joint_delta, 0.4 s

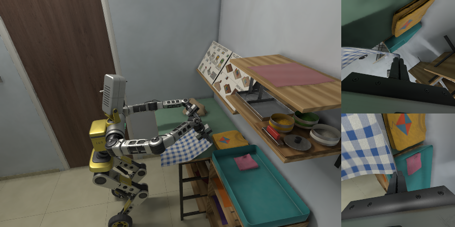R joints 104 27 -96 59 76 -71 127, 688 -226 940, 57 -10 -82, 82 -1 57, 2. L joints 83 15 -66 27 136 -64 -127, 693 63 935, 31 -90 -30, 67 -1 74, 2. Torso joints 256. Base. Camera 278 -1209 1826, 12 84 -53, 98 -17 -5

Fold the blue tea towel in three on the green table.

R500500500500500499500498 L500502500503500501500498 B470500500
